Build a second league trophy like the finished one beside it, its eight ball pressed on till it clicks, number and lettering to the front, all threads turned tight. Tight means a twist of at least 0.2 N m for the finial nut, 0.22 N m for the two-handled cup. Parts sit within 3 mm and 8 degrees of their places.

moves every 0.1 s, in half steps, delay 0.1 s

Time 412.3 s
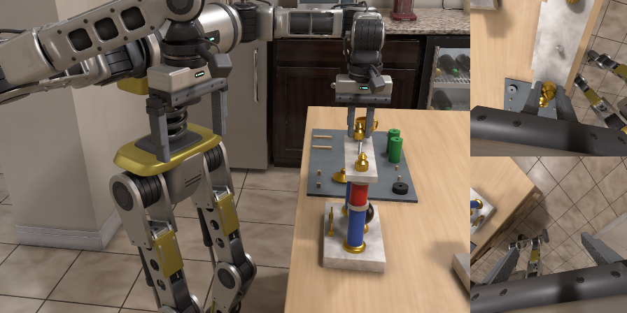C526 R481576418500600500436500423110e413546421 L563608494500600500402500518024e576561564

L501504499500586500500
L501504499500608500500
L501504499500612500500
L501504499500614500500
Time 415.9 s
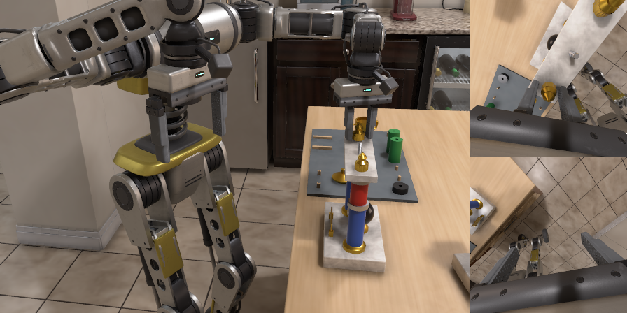C526 R481576418500600500436500423110e413545421 L563609494500600501405500468035e576562564

L500498500500394500500
L500498500500394500500
L500498500500392500500
L500500500500392500500
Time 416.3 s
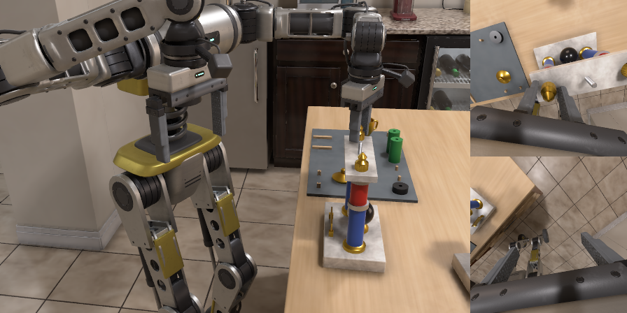C526 R481576418500600500436500423110e413546421 L563608494500600500456500410035e576561564

L500500500500392500500
L500502500500394500500
L500500500501394501500
L500500500501392501500
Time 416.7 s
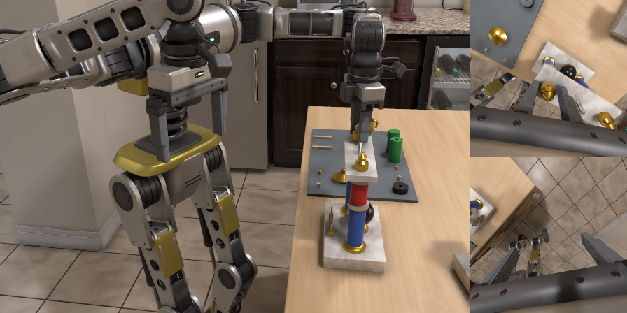C526 R481576418500600500436500423110e413546421 L563609494499600500533500406035e576561565

L499500501501400499500
L499500501501436499500
L500500500
hold
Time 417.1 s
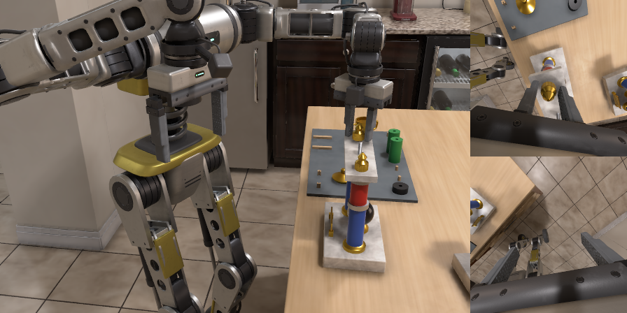C526 R481576418500600500436500423110e413546421 L563608494500600501580501439035e576561564

hold
L500500500499544501480
L500500500499588501500
L500500500500606500500
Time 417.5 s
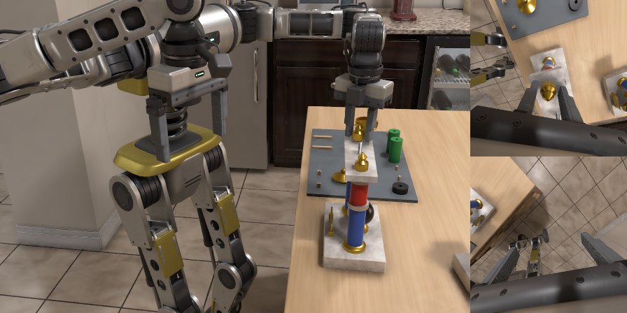C526 R481576418500600500436500423110e413546421 L563608494499600500565501424024e576562565

L500502500500608500500
L500500500500608500500
L500500500500608500500
L500500500500608500500e500496500
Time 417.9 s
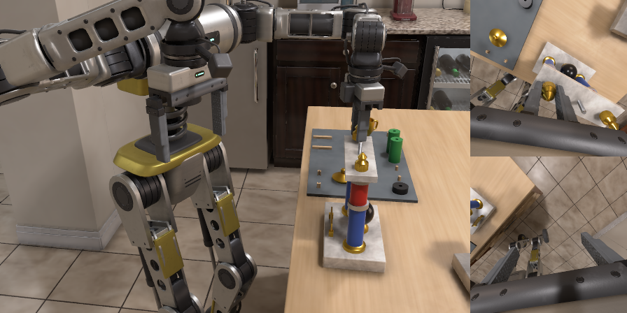C526 R481576418500600500436500423110e413546421 L563609494499600501491501400024e576562564

L500500500500606500500
L500500500500606500500
L500500500499608501500
L500500500499608501500
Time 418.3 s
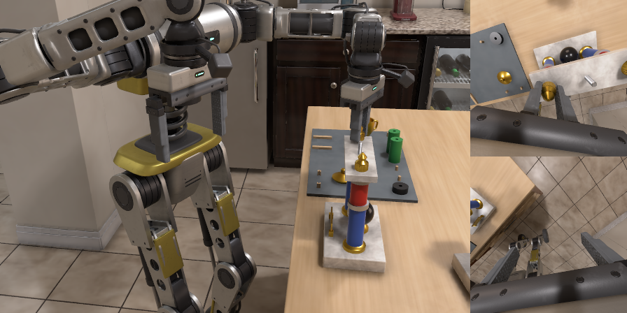C526 R481576418500600500436500423110e413546421 L563609494500600501423501436024e576561564

L501502501500608500500
L501502501500608500500
L501502501499608501500
L501500501499606501500
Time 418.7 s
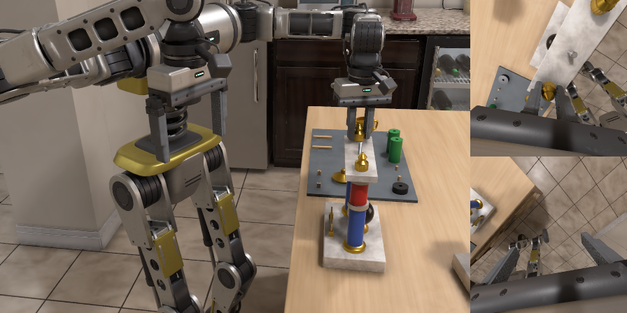C526 R481576418500600500436500423110e413546421 L563609494500600501401500510024e576562564

L501500501500606500500
L501500501500608500500e502492504
L501500501500608500500
L503500500500606500500
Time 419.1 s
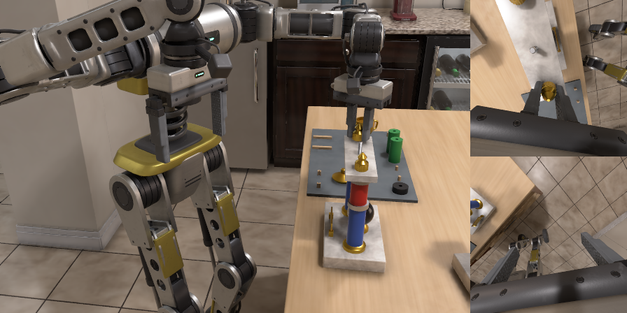C526 R481576418500600500436500423110e413546421 L563609494500600500437500578024e576561564

L503500500500606500500
L503500500500608500500
L503502500500608500500
L503500500500608500500
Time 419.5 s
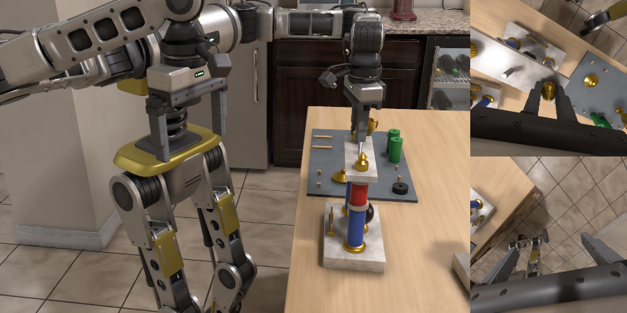C526 R481576418500600500436500423110e413546421 L563609494500600500511500599024e576561565

L503500500500606500500
L503500500500606500500
L501500499500608500500
L501500499499608501500
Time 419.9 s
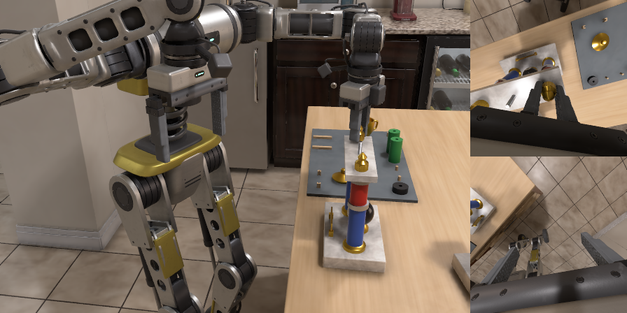C526 R481576418500600500436500423110e413546421 L563609494500600500579500562024e576562565

L501500499499600501500
L501500499500564500500
hold
hold
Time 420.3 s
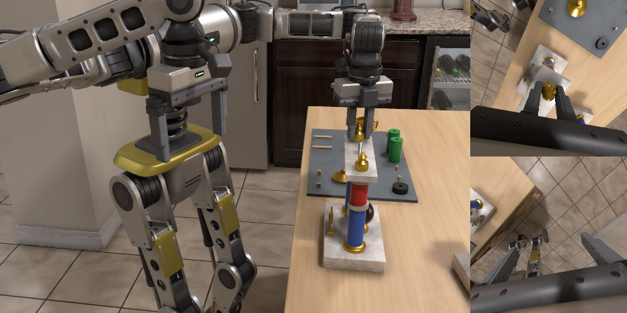C526 R481576418500600500436500423110e413546421 L563609494500600500600500509024e576562564

hold
L501500499500456500511e500494500
L501500499500412500500
L501502499500392500500
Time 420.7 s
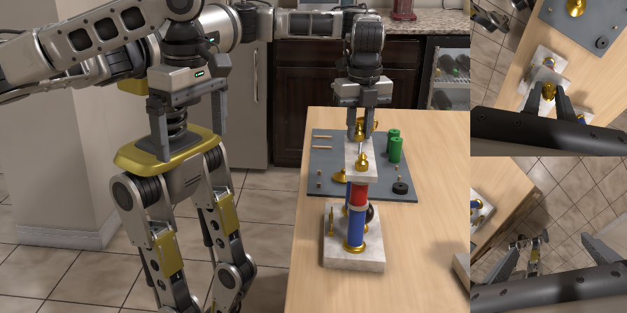C526 R481576418500600500436500423110e413545421 L563609494500600500596500529035e576561564

L500502500500392500500
L500500500500392500500
L499500501500392500500
L500500500500392500500
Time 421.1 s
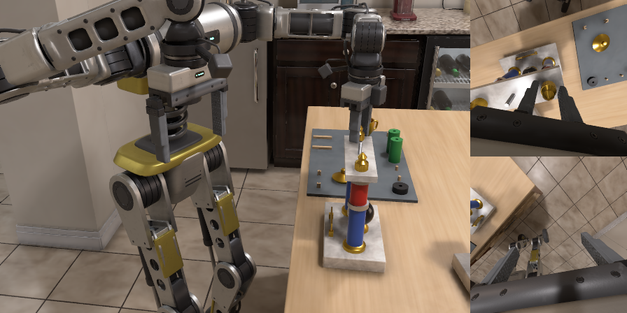C526 R481576418500600500436500423110e413545421 L563609494500600500546500589035e576562565

L500498500500392500500
L500500500500392500500e500494497
L500500500500394500500
L500500500500394500500
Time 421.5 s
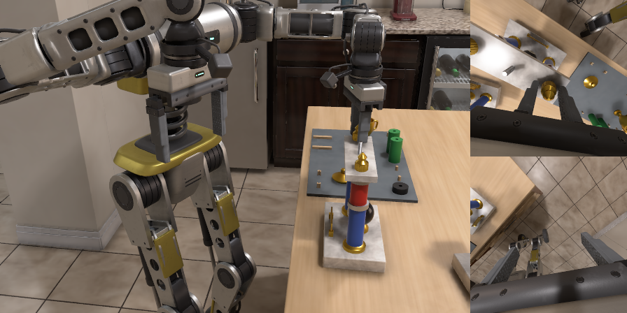C526 R481576418500600500436500423110e413546421 L563609494500600500469500595035e576561565

L500500500500392500500
L500500500500392500500
L500500500500392500500
L500500500500392500500
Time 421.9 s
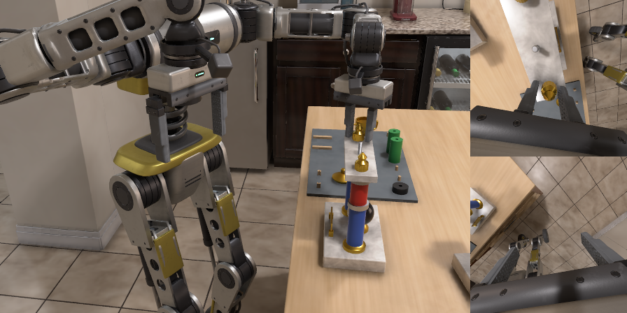C526 R481576418500600500436500423110e413546421 L563609494500600500411500545035e576562565

L500500500500394500500
L500500500501394501500
L500500500501392501500e500494497
L500500500501392499500
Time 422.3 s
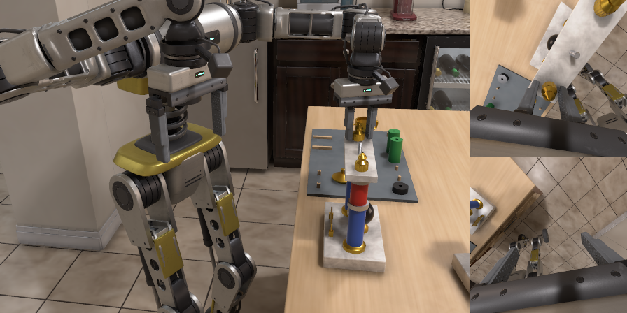C526 R481576418500600500436500423110e413546421 L563609494499600500405500468035e576562564

L500500500501392499500
L497500500500394500500
L500500500500392500500
L500500500500392500500
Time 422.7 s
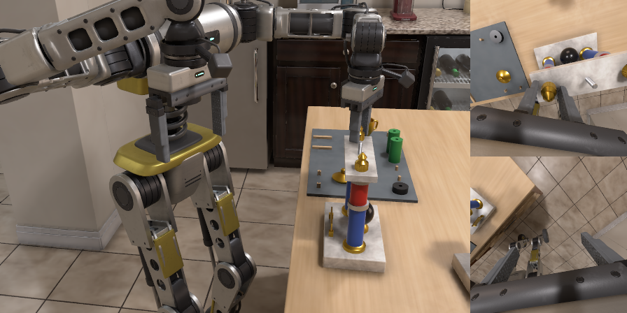C526 R481576418500600500436500423110e413546421 L563609494500600500456500410035e576562564

L500500500500392500500
L500500500500394500500
L500500500500394500500
L500500500500392500500e500494497
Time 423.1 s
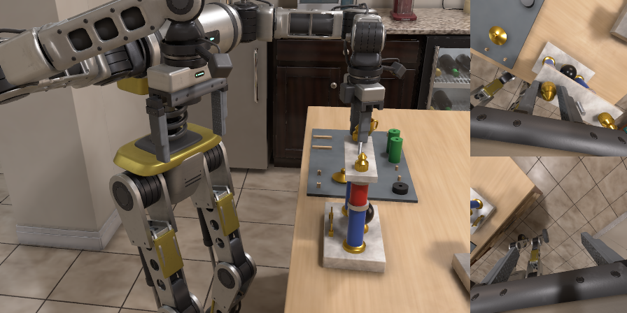C526 R481576418500600500436500423110e413546421 L563609494499600500534500406035e576562565

L500500500501398501500
L500500500501436501500
L500500500
hold
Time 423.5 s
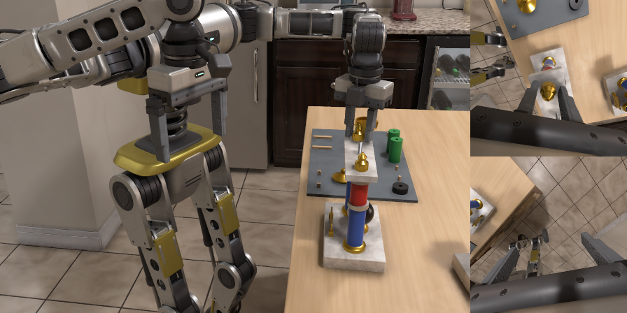C526 R481576418500600500436500423110e413546421 L563609494499600500580501440035e576561564

L500500500500500500500
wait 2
L500500500500544500480
L500500500500588500500
L500500500500606500500
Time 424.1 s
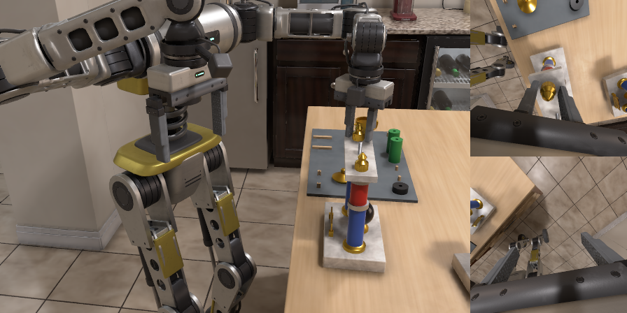C526 R481576418500600500436500423110e413546421 L563609494499600501565501424025e576561564

L500500500499608499500
L500500500499608499500
L500500500500608500500
L500500500500608500500
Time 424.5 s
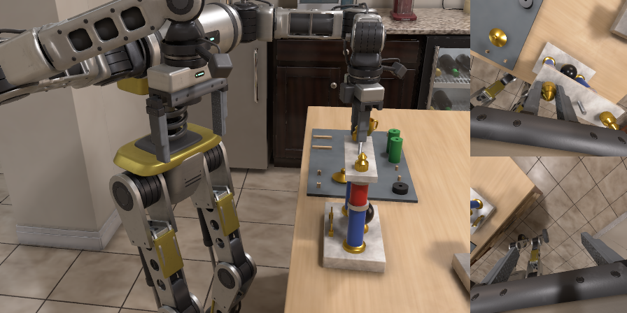C526 R481576418500600500436500423110e413546421 L563609494500600501492501400024e576562564

L500500500499608501500
L500500500499608501500
L500500500500606500500
L500500500500606500500
